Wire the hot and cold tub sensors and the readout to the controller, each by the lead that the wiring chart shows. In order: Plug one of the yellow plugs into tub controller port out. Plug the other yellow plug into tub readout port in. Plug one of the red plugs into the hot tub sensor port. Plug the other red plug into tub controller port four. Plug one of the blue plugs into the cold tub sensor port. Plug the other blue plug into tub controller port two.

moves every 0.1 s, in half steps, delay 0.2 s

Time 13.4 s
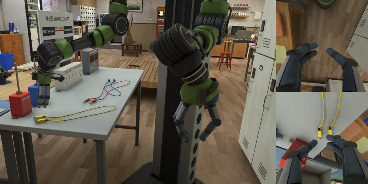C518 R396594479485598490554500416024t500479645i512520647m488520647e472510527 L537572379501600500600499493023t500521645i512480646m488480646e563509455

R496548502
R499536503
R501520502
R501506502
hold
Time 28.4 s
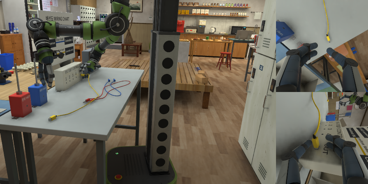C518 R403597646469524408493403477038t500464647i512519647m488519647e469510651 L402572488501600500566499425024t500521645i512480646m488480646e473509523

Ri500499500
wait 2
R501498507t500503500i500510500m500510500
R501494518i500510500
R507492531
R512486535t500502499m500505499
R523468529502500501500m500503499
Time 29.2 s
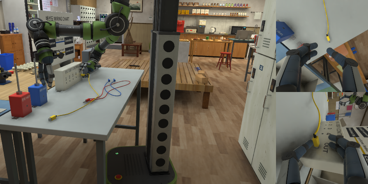C518 R403597648469524408493403477042t500468646i512527647m488526647e468510652 L402572488501600500566499425024t500521645i512480646m488480646e473509523

R531454515506498500500t500501500
R530454501520498498500m500501500
R522462494534496496500m500499500
R516470492543496496500
R512474492545496497500
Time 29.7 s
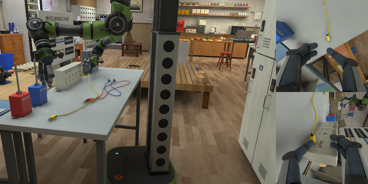C518 R408590653470531410493405470043t500470646i512529647m488530646e475512647 L402572488501600500566499425024t500521645i512480646m488480646e474509523

R506482490545496497500
R502488486545494497500
R498496484543494496500
R493504484543496496500
R491510485545496497500
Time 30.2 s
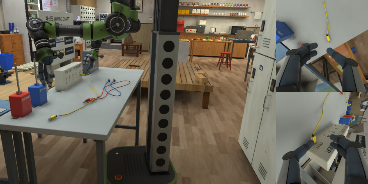C518 R409586651474561425491421439042t500470646i512529647m488529646e488512635 L402572488501600500566499425024t500521645i512480646m488480646e473509523

R491512485545496495500
R491512485545496495500
R490514487545496497500
R491516490545496497500
R493516491545494497500
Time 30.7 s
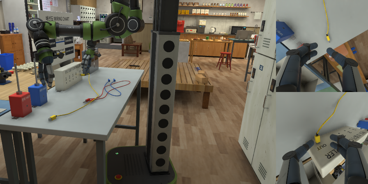C518 R407589648479584450491448415042t500470646i512529647m488529646e496511634 L402572488501600500566499425024t500521645i512480646m488480646e473509523

R493516491545494495500
R495518491545496495500
R495518491546496497500
R497522492545496497500
R494528493533496498500
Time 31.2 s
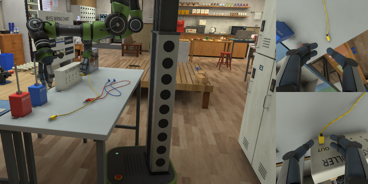C518 R405594647484597482493480402042t500470646i512529647m488529646e496511638 L402572488501600500566499425024t500521645i512480646m488480646e473509523

R493534495519498497500
R496526498
R498512499503500499500
hold
hold
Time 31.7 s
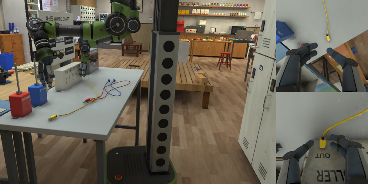C518 R404600646486599500495500400042t500470646i512529647m488529646e490512640 L402572488501600500566499425024t500521645i512480646m488480646e473509523

hold
Rt500505500i500495500m500496500
hold
Rt500506500i500495500m500496500
Rt500506500i500495500m500496500
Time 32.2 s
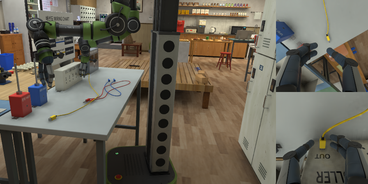C518 R404600646486599501495500400038t500472646i512527647m488528646e490512640 L402572488501600500566499425024t500521645i512480646m488480646e473509523

Rt500506500i500495500m500496500
Rt500506500i500495500m500496500
Rt500506500i500495500m500496500
R502500501t500506500i500495500m500496500
Rt500506500i500495500m500496500
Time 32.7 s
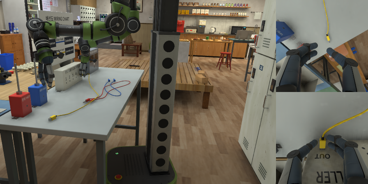C518 R404600646486599501495500400023t500481646i512520647m488522646e490512640 L402572488501600500566499425024t500521645i512480646m488480646e473509523

Rt500506500i500495500m500496500
Rt500503500i500499500m500496501
Rt500500499m500496500
Rm500495500
Rm500497500
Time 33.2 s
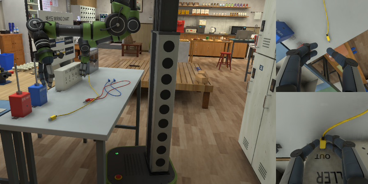C518 R404600646486599501495500400014t500486646i512517648m488517647e490512640 L402572488501600500566499425024t500521645i512480646m488480646e473509523

Rt500513495i500490496m500492497
Rt500523489i500482493m500485493
Rt500524488i500481492m500483492
Rt500521490i500483493m500484493
Ri500483493
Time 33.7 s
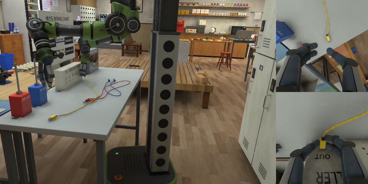C518 R404600646486599501495500400010t500488645i512516647m488514646e490512640 L402572488501600500566499425024t500521645i512480646m488480646e473509523

Ri500482493m500483493
Rt500521489
Ri500481492m500482492
Rt500522489
Ri500480492
Rt500523488m500481491
Ri500480491
Rt500524487i500479491m500480491
hold
R497498501
R490500503501500503500t500525486i500478490m500479490
R484502502t500526485i500477489m500478489
R480500502
R475500503
R470498505
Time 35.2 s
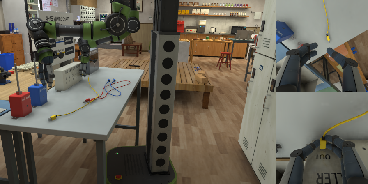C518 R404600646486599501496500400009t500489644i512515646m488514646e490512640 L402572488501600500566499425024t500521645i512480646m488480646e473509523

R470498505
R470498505
R486498503
R500498500
R505498498
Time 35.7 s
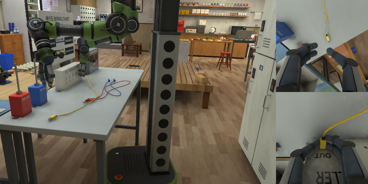C518 R402601646487599501496500400009t500489644i512516646m488514646e487512640 L403572488500600500566500425024t500521645i512480646m488480646e473509523

R505498498499502502500
hold
hold
hold
hold
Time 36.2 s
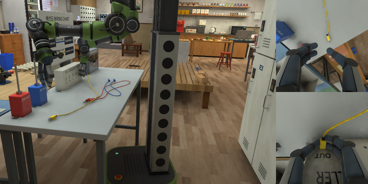C518 R403600646485599501495500400009t500489644i512515646m488514646e489512640 L402573488501600500566499425024t500521645i512480646m488480646e473509523

Rt500514493i500488496m500489496 L507520492497486503500
R500498500t500499500i500500501m500499500 L512544486491470507500
R500496500t500498500i500501500m500501500 L517560479487460510500
R502492501t500498500i500503500m500503500 L519564480487458510500
R506476500t500497499i500503499m500504499 L519564480487458510500
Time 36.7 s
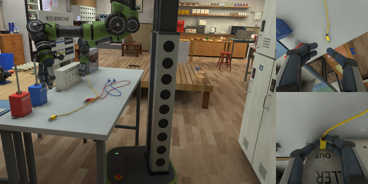C518 R403600646485599501495500400010t500488644i512516647m488515646e489512640 L403576487499600498571499430024t500521645i512480646m488480646e473509523

R513460499t500497500i500503500m500504500 L519562480487458510500
R525448497t500497500i500502500m500502500 L516558481488460508500
R534446496t500496501i500501500 L515550484491466507500
R534448496t500496501 L511532489493478506500
R529456497
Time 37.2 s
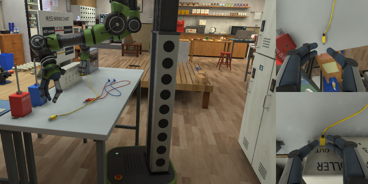C518 R404594646485599501495500400019t500483644i512519647m488519646e493512641 L406590482495599487590499457024t500521645i512480646m488480646e472509522

R520470498m500501500
Rt500499500
Rt500499500
hold
hold
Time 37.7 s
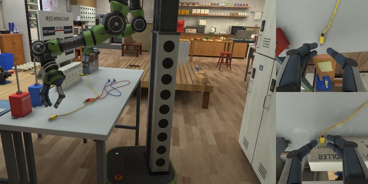C518 R410586645485599501495500400023t500480645i512520646m488520646e500511642 L408594481494598483594500466024t500521645i512480646m488480646e471509521

hold
hold
L502522505500502500500
L503546508
R502500501 L504562510500504500500
L505560509
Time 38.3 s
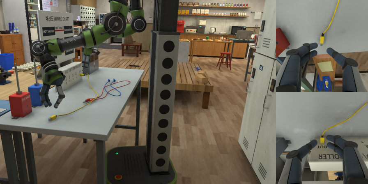C518 R410586645485599501495500400024t500479645i512520646m488520646e500511642 L407595481493598483594500465024t500521645i512480646m488480646e471509521

L502548505500502500500
L503536503
L502520501
hold
hold
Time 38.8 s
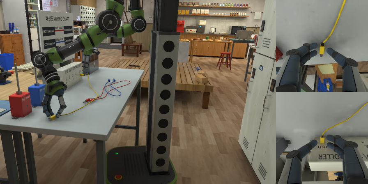C518 R410586645485599501495500400024t500479645i512520646m488520646e500511642 L408607482494598483593500463024t500521645i512480646m488480646e465506520

Li500499501
hold
Lt500497500i500502501m500503500
L504502500t500496500i500504500m500504500
hold
Lt500496500i500504500m500504500
Lt500496500i500504500m500504500
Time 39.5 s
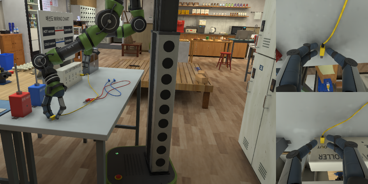C518 R410586645485599501495500400024t500479645i512520646m488520646e500511642 L407608482493598484593500463020t500519645i512482646m488482646e464506519

Lt500496500m500504500
Lt500496500i500504500m500504500
Lt500498500m500504500
Lt500501500i500504500m500499500
Lt500495498i500503499m500504498
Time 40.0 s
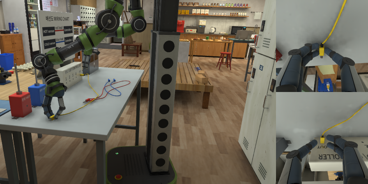C518 R410586645485599501495500400024t500479645i512520646m488520646e500511642 L407608482493598484593500463011t500514645i512485646m488487647e464506519

Lt500484493i500510496m500512495
Lt500474486i500518492m500520491
L504502500t500474485i500520491m500522490
Lm500522489
hold
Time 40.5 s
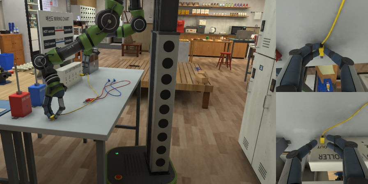C518 R410586645485599501495500400024t500479645i512520646m488520646e500511642 L408608482493598484593500463007t500511644i512487646m488488646e464506519

hold
hold
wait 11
Lt500509499i500518492m500518491
Lt500513499m500519491
Lt500511497
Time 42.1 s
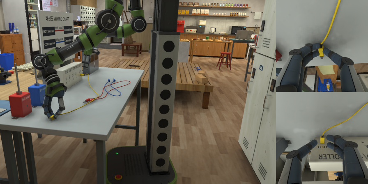C518 R410586645485599501495500400024t500479645i512520646m488520646e500511642 L408608482493598484593500463006t500510643i512487645m488488646e464506519

Lt500509497i498509496m501511495
Lt500500498i497506497m502507496
Lt500496499i496505497m502507496
hold
hold
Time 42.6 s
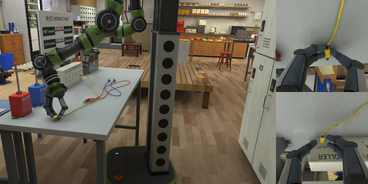C518 R410586645485599501495500400024t500479645i512520646m488520646e500511642 L408609482494598483593500463009t500528642i512501640m488503639e464506519

Li500506496
Li500509494
Li500511493
Li500511493
Li500511493
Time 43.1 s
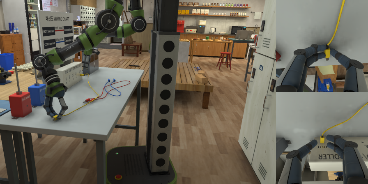C518 R410586645485599501495500400024t500479645i512520646m488520646e500511642 L408609482494598483593500463008t500528642i512502639m488504639e464506519

hold
L503496503
L511478520
L520458541502502501500
L524440568509508506500
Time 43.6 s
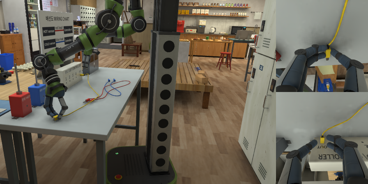C518 R410586645485599501495500400024t500479645i512520646m488520646e500511642 L408608482494598483593500464008t500529642i512504638m488504639e464506519

L522432589514512512500
L518430600521518517500
L515430606525520519500
L516428604528522520500
L519426601530524521500
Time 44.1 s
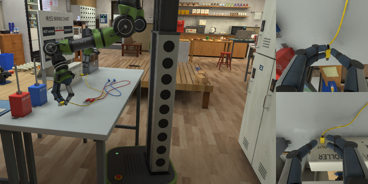C518 R410586645485599501495500400024t500479645i512520646m488520646e500511642 L412595499485599493590510457008t500529642i512504638m488504639e483511526

L522424600528524520500
L521424602525522519500
L517428606524520516500
L512434609522518515500
L507440604520516515500
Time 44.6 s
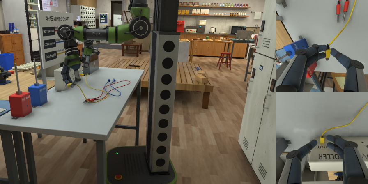C518 R410586645485599501495500400024t500479645i512520646m488520646e500511642 L415579522472595516578532447008t500529642i512504638m488504639e502512530

L506442597519514512500
L509446584517512511500
L512450572514510508500
L516456556510508506500
L514464545509506506500
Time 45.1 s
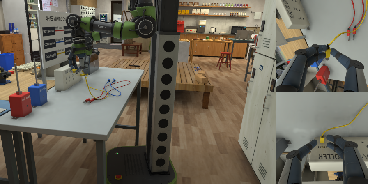C518 R410586645485599501495500400024t500479645i512520646m488520646e500511642 L417566544465588531568547444008t500529642i512504638m488504639e509511528

L510476528
L505488513504502502500
hold
hold
hold
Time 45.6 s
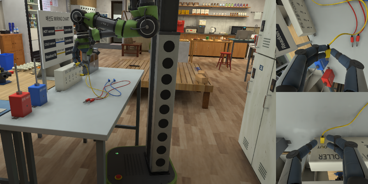C518 R410586645485599501495500400024t500479645i512520646m488520646e500511642 L419560552464586536565551444008t500529642i512504638m488504639e512511526

hold
L503500499
L501502498
hold
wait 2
L502498501 B500500499
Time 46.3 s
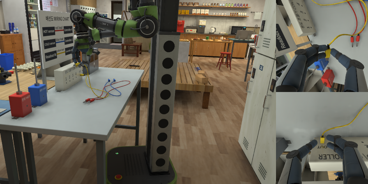C518 R410586645485599501495500400024t500479645i512520646m488520646e500511642 L418560551464586537565551444008t500529642i512504638m488504639e512511527

B499495491
B497487477
B494477460
B491469446
B489463437
B489460432
